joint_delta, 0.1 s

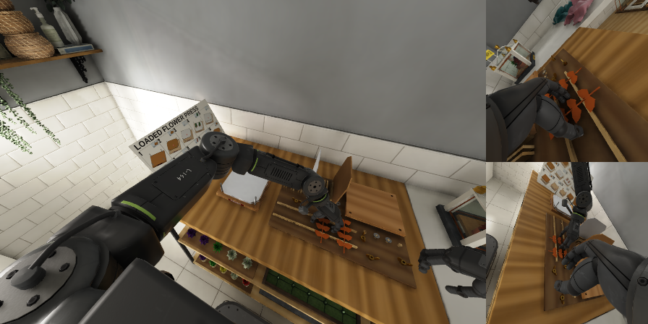R joints 118 95 -120 127 104 -56 -31, 382 -301 985, 0 0 -100, 54 84 0, 30, tips 13 18 105, 19 61 105, 5 60 106, -9 34 55, -18 33 50. L joints 83 9 -111 75 112 -34 -38, 494 -104 842, 0 -1 -100, -1 100 -1, 55, tips 12 -5 105, 19 -73 106, 5 -73 105, -8 -34 55, -18 -33 50. Torso joints 723. Base. Head 26 43. Camera 128 34 1399, 66 32 -68, 44 -90 0

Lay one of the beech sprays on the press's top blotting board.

R500500500500500500500501t500500500i500500500r500500500l500500500 L500500500500500500500491t500495500i500504500m500505500r500500500l500500500 B500500500
